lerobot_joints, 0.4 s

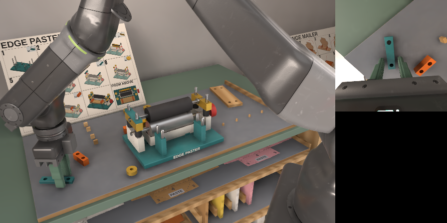R joints -19 57 74 0 50 -8, 627 124 848, 0 0 -100, 44 -90 0, 32. Torso joints 486. Base. Camera 122 483 1319, 44 -76 -48, -87 -49 -4
{"j1.pos": -18.7, "j2.pos": 56.8, "j3.pos": 73.5, "j4.pos": 0.0, "j5.pos": 49.6, "j6.pos": -7.6, "grip.pos": 29, "t1.pos": 486.0, "forward.pos": 0.0, "left.pos": 0.0, "turn_left.pos": 0.0}

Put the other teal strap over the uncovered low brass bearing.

{"j1.pos": -18.7, "j2.pos": 56.8, "j3.pos": 73.6, "j4.pos": 0.0, "j5.pos": 49.6, "j6.pos": -7.6, "grip.pos": 0, "t1.pos": 486.0, "forward.pos": 0.0, "left.pos": 0.0, "turn_left.pos": 0.0}
